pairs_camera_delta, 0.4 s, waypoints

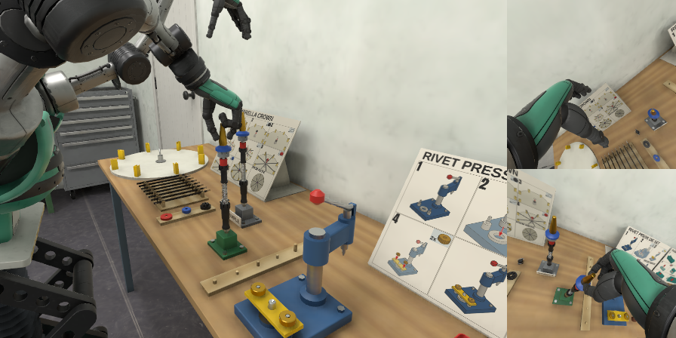R -70 -79 753, -4 88 47, 95 -10 29, 7, tips 15 31 124, 15 63 125, 6 43 74, -10 40 66, -22 39 60. L -69 -385 937, 1 95 32, -90 15 -42, 96, tips 15 12 123, 21 -106 124, 4 -106 125, -13 -107 122, -28 -104 102. Base. Camera 468, -1 -95 -32

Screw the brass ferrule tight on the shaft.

R: position x=+0 y=+1 z=+0 rotation rx=+0.0 ry=+0.6 rz=+0.2 grip=-5 thumb thumb_x=+1 thumb_y=+6 thumb_z=-2 index index_x=+1 index_y=-6 index_z=-2 middle middle_x=+0 middle_y=+0 middle_z=+0 ring ring_x=+0 ring_y=+0 ring_z=+0 little little_x=+0 little_y=+0 little_z=+0 | L: position x=+0 y=+0 z=+0 | base forward=+0 left=+0 turn_left=+0.0
